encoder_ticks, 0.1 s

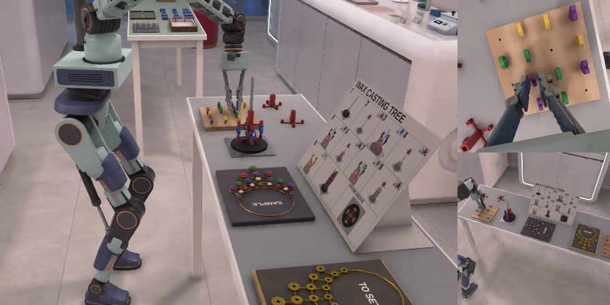R joints 50 59 65 111 -79 68 131, 505 -98 47, 5 -27 -96, -98 -19 0, 18. Torso joints 386. Base. Camera 516 -1766 658, -1 90 -43, 100 3 3
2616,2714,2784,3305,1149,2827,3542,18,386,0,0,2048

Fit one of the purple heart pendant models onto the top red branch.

2616,2714,2784,3305,1149,2827,3542,8,386,0,0,2048
